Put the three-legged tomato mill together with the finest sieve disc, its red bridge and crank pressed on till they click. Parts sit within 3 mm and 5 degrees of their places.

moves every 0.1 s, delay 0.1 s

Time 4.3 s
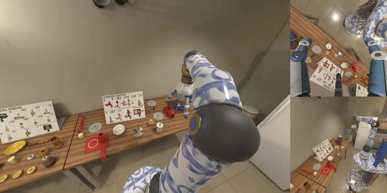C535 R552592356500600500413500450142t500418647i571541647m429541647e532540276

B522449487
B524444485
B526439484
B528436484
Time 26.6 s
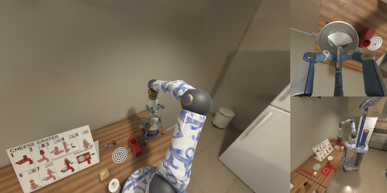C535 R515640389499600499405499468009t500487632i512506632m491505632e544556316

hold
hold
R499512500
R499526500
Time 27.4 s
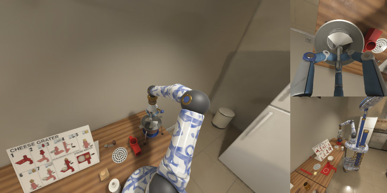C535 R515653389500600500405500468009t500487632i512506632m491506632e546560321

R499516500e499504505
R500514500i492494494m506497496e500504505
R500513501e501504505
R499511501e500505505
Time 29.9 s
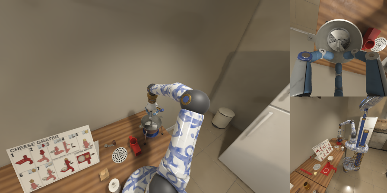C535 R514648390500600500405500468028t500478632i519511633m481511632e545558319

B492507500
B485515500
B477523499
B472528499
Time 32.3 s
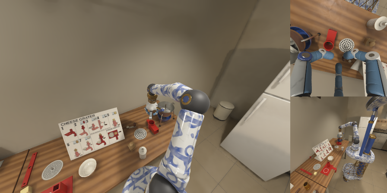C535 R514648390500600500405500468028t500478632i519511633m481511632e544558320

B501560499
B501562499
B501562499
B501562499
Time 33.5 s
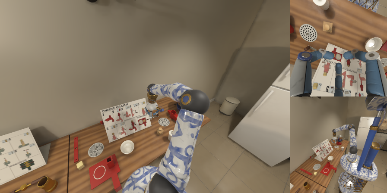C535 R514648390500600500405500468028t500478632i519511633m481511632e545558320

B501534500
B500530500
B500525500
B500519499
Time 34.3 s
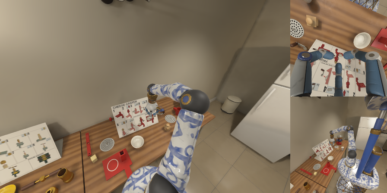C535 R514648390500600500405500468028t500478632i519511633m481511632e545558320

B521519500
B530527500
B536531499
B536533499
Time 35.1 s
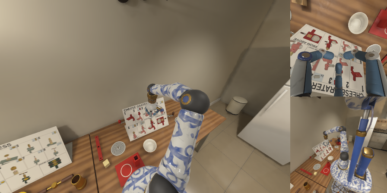C535 R514648390501600500405500468028t500478632i519511633m481511632e545558320

hold
hold
hold
hold
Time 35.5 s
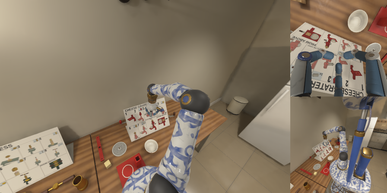C535 R514648390500600500405500468028t500478632i519511633m481511632e544558320

hold
R487502494501504500500t500498500i501501499m499501500
R472504487502509500500t500493500i506504499m494503500
R455506480503514499500t500491500i507504500m493504500
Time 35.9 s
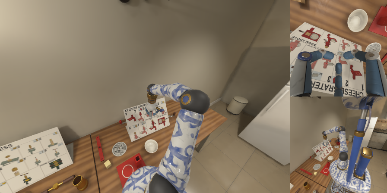C535 R512648389500600500405500470028t500478632i519511633m481511632e544557319

R444508475503517500500e468487494
R437509472504519500500t500497500
R435508471504520500500
R435509472504521500500e472500508
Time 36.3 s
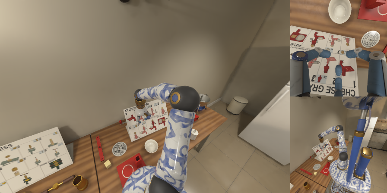C535 R491652380502600505400502492044t500470632i525515633m474515633e532552317

R436511476504521500500e475508517
R436514485505524500500e473518528
R438517497506526501500e471528537
R443521513507527502500e471539544
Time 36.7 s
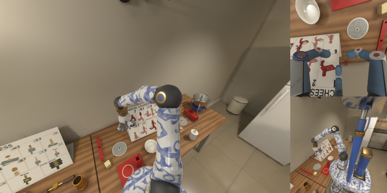C535 R464656371506599510403503524044t500470632i526515633m474515633e519555324

R451524527508527503500e472546543
R460525538508526503500e474550539
R467525544508525503500e475553534
R473524547508524503500e475553527
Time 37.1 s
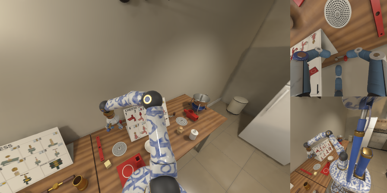C535 R443666380509598518419497558045t500470632i526515633m474515633e507574342

R476524548508523503500e471547517
R484524546507520503500
R492524544507516502500
R502524540505510501500
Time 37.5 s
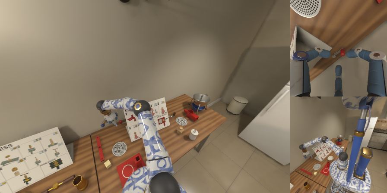C535 R433676399513597523441489580045t500470632i526515633m474515633e495594350

R509522535
R513518529
R514515523
R510509514
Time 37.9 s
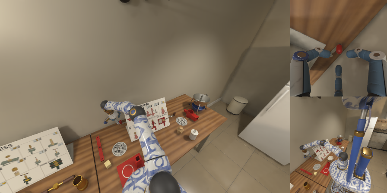C535 R434685413515596525449486585045t500470632i526515633m474515633e489605352

hold
hold
hold
R501511503
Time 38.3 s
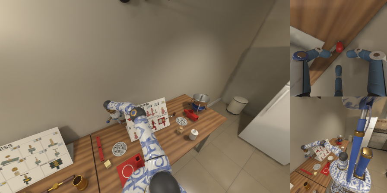C535 R437688417514596526449485585045t500470632i526515633m474515633e490607352

R502522506
R502527507e498524503
R502524507e500525503
R503519505
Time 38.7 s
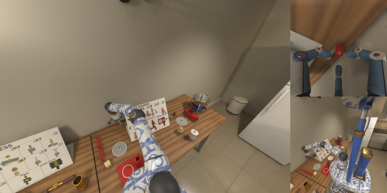C535 R438695418514596525449485585045t500470632i526515633m474515633e489613353

R502513504
R501506502
hold
hold
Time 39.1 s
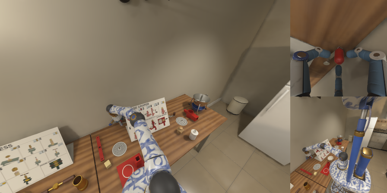C535 R438701420514596525449485585045t500470632i526515633m474515633e489619353

R500500500
hold
hold
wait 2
R501505502501500501500
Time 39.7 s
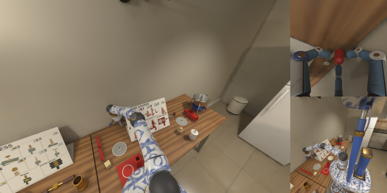C535 R438701420514596526449485585045t500470632i526515633m474515633e489619353

R502509504503500502500
R503507503
R501502501
hold
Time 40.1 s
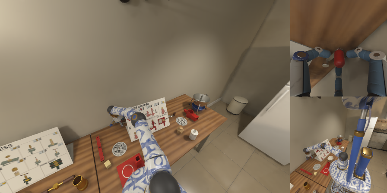C535 R439704421513595528449482584045t500470632i526515633m474515633e490619354

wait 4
R501499500
hold
hold
hold
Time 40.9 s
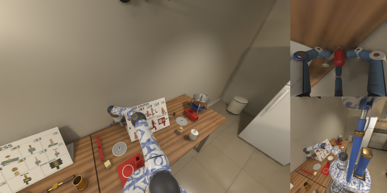C535 R439704421513595528449482584045t500470632i526515633m474515633e491619354

Rt500503500i496497500m504498500
hold
Rt500504500i495497500m504498500
Rt500505500i495498500m504497500
Ri495498500m504497500
Rt500504500i495498500m504497500
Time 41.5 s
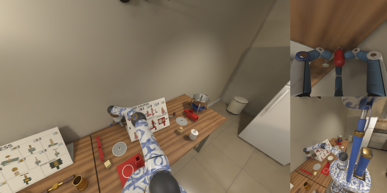C535 R439704421513595528449482584035t500474632i521512633m478513633e491619354

Rt500503500i495497500m504498500
Rt500503500i495497500m504498500
Rt500503500i495497499m504498500
Rt500504500i500500499m501500500
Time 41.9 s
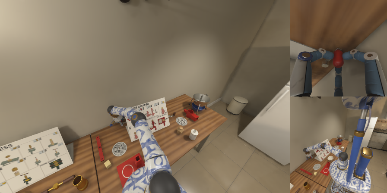C535 R439704421513595528449482584025t500478632i516510633m482510633e491619354

Rt500502499i496497497m504498497
Rt500506495i489493492m511494492
Rt500510493i484490488m516491488
Rm515492490
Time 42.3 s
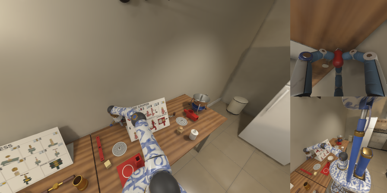C535 R439704421513595528449482584022t500479633i515509633m483509632e491619354

R500497500i484491488m513493492
R500494499t500511493
R499491496
R497490492t500512492i483490487
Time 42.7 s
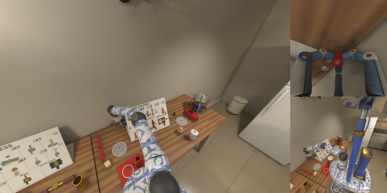C535 R439702421513595528449482584021t500479632i515509633m486508630e491618354

R494490490
R492491488i482489486m513493492
R493494489t500513491
hold
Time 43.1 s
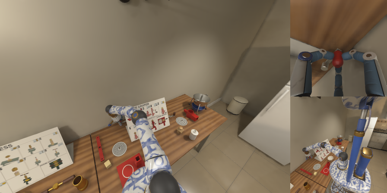C535 R437699417513595528449482584021t500479632i515509633m486508630e491614354

R499499499
hold
R500499500
R496496494
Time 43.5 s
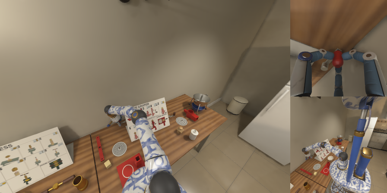C535 R436698416513595528449482584020t500479632i515509633m486508630e491614354

R489491485m512493493
R482487475500501500500
R477484467499502500500e494489495
R478480461499502500500e497490497
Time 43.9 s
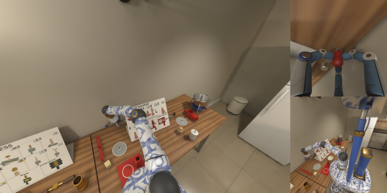C535 R432695411513595528449482584021t500479632i515509633m485508630e490611353

R484478457499502500500
R495476453499504501500
R507474451499506501500i483488485m512493494
R519473449499508501500
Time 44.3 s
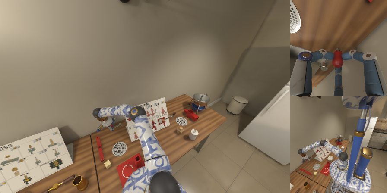C535 R425686393513595527453482586020t500479632i515509633m485508630e491604352

R529474449498508501500
R536475452497508501500
R542476455497508501500
R549478462497509500500
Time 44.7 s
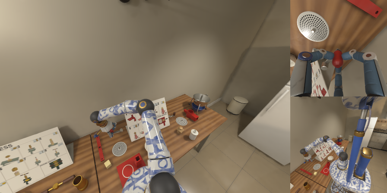C535 R435675372513596525463481591021t500479632i515508633m485508631e503588350

R555481471497510500500
R561486483497511501500e555478485
R565491495497512501500e559484484
R567495505497513501500e560489481
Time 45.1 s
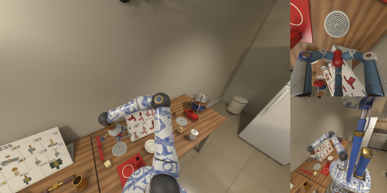C535 R456667359514597522475482595021t500479632i515508633m485508631e523576344

R566498513497513501500e557493479
R565501517497512502500t500514490i483488485m512494494e554498477
R564501518498511501500e550500476
R563501518499511501500e545502475
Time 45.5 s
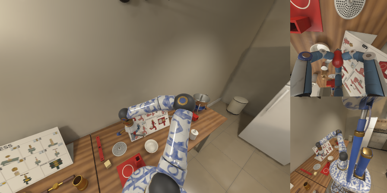C535 R484666363514598516493485599021t500479632i515508633m485508631e547573335

R563502518498512501500e541504474
R562506517498512501500e537506475
R559511516499511501500e531509479
R553517515499509501500e527512484
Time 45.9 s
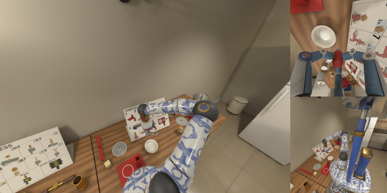C535 R510668370514598511509488599021t500479632i515508633m485508631e565575324

R548523513499508501500e522515490
R544526511499508501500t500514489i483487484m511493494e519517493
R541529510499509501500e517519496
R533532508500507500500e513520500
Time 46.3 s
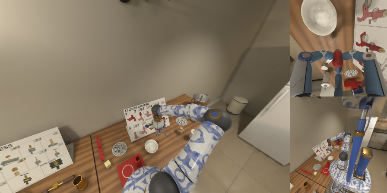C535 R531677375512599507522490597021t500479632i515508633m485508631e575581318

R522535506500504500500
R511534503m511494495
R504530501
R500521500
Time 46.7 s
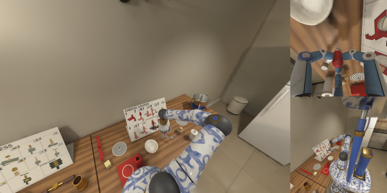C535 R541691377512599505529492595021t500479632i515508633m485508631e580590320

R500510500
hold
hold
hold
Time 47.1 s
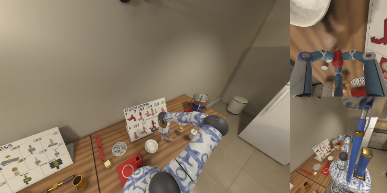C535 R541697377512599506529491595021t500479632i515508633m485508632e580593322

R499506500500500498500
R498512500499500496500
R498513501
R499510501499500498500
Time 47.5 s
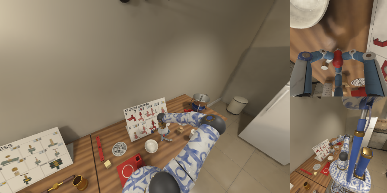C535 R541700377515599505528491595021t500479632i515508633m485508632e579594324

R500507500m510493495
R500505500500500499500
R500503500
hold
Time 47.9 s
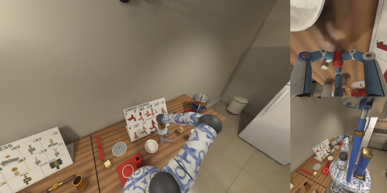C535 R541703378517598504528491595021t500479632i515508633m485508632e578596326

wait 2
R500501500t500508495i491492493m505497498
Rt500500499i499500500m501500500
R499501500t500499500i501500500m499500500
Rt500498500i502501500m499501500
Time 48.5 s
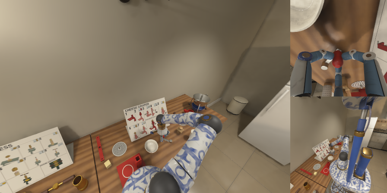C535 R541703378517598504528491595021t500479632i515508633m485508632e578597327

Rt500498500i502501500m498501500
Rt500497500i503502500m498501500
Rt500492500i508505500m491505500
Rt500490502i511507500m489507500
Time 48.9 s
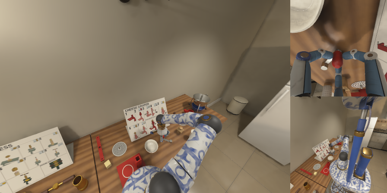C535 R541704378517598504528491595027t500476632i518510633m482510633e578597327

R501499500t500493500
R500488499t500497500
R500474499
R499461498
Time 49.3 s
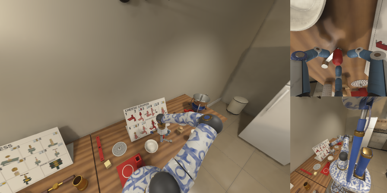C535 R541700377517598504528491596049t500468633i528516633m472516633e578596326

R497453497
R490445492500503501500
R483440486500506502500e494466478
R478438482499508502500e491467478
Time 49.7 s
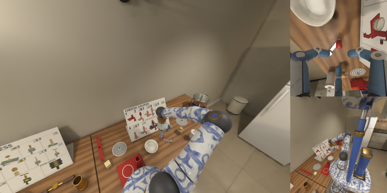C535 R538680375516599505531490595049t500468633i528516633m472516633e576583319

R476438480499508502500e488467477
R473439478499509502500e486467476
R469440476500509502500e484470477
R463447474499510502500e482473481
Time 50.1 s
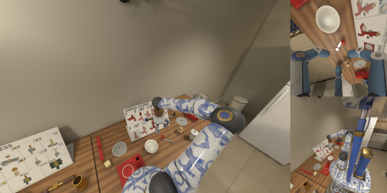C535 R528654367514599503542491590049t500468633i528516633m472516633e572569309

R456455471499510503500e479475486
R448467469499511503500e475477492
R442478467499512503500e472479497
R438489466499513504500e467481501
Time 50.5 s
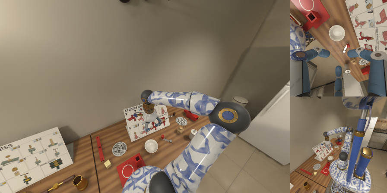C535 R509637355511599502555492583049t500468633i528516633m472516633e563558302

R436496467500512504500e463481503
R434504472500512504500e456483507
R433511478500512504500e450485511
R433518487500511504500e446491518
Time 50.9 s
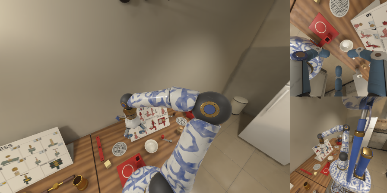C535 R482637343508600501569494572049t500468633i528516633m472516633e547550303

R434524495500509503500e446501529
R436530506500507503500e450514541
R438535513500506503500e453524548
R441538517500506503500e454531547
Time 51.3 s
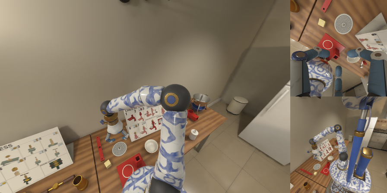C535 R456647342505600499577496563049t500468633i528516633m472517633e525550315

R443540519501506503500
R444541520501506503500e455542539
R443541520501506503500e456549537
R443542520502506503500e457555533
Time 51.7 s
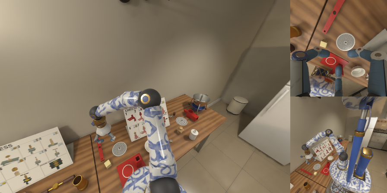C535 R432664350503600498582499557049t500468633i528516633m472517633e505565334

R444542519502505502500e462568532
R453543515501504502500e473582533
R465546512501504502500e486598531
R481543508e494585520
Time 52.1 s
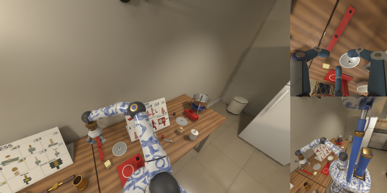C535 R412681357501600498586500551049t500468633i528516633m472517633e490593348

R493538505502502502500e499550509
R499525502e500516502
R501512500
hold
